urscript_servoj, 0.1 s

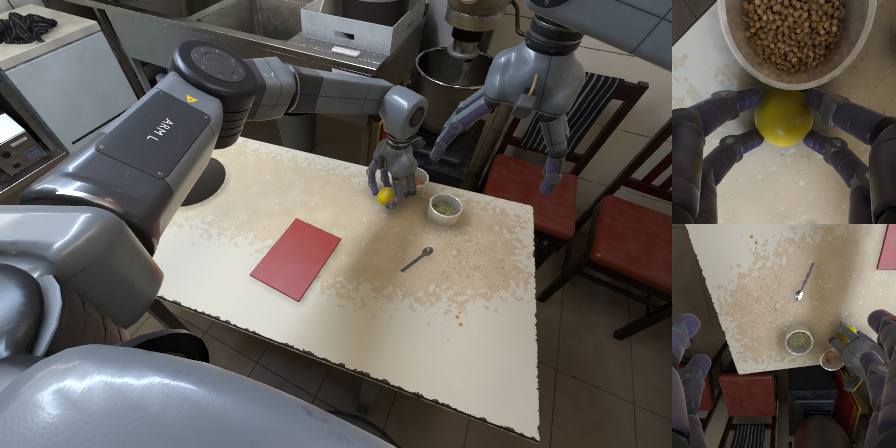R joints 100 30 -85 102 101 -98 -17, 601 -7 328, 0 0 -100, 0 100 0, 151, tips 22 -87 176, 22 87 176, -22 87 176, -22 -87 176. L joints 88 27 -119 52 -72 66 -98, 745 192 17, 0 0 -100, -50 -87 -1, 37, tips 22 28 176, 22 -28 175, -22 -29 176, -22 29 175. Torso joints 640. Camera 117 34 676, 55 28 -78, 46 -89 0
servoj([1.7414, 0.5155, -1.4783, 1.7783, 1.7543, -1.7118, -0.2881]) # right
rq_move(0) # right
set_thumb([0.022, -0.087, 0.176]) # right
set_index([0.022, 0.087, 0.176]) # right
set_middle([-0.022, 0.087, 0.176]) # right
set_ring([-0.022, -0.087, 0.176]) # right
servoj([1.5432, 0.4713, -2.0782, 0.9091, -1.2584, 1.1516, -1.7141]) # left
rq_move(193) # left
set_thumb([0.022, 0.028, 0.176]) # left
set_index([0.022, -0.028, 0.175]) # left
set_middle([-0.022, -0.029, 0.176]) # left
set_ring([-0.022, 0.029, 0.175]) # left
set_torso([0.640])

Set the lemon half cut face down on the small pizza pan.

servoj([1.5522, 0.4789, -2.0770, 0.9208, -1.2599, 1.1568, -1.7114]) # left
rq_move(218) # left
set_thumb([0.022, 0.020, 0.173]) # left
set_index([0.022, -0.018, 0.173]) # left
set_middle([-0.022, -0.017, 0.173]) # left
set_ring([-0.022, 0.018, 0.172]) # left
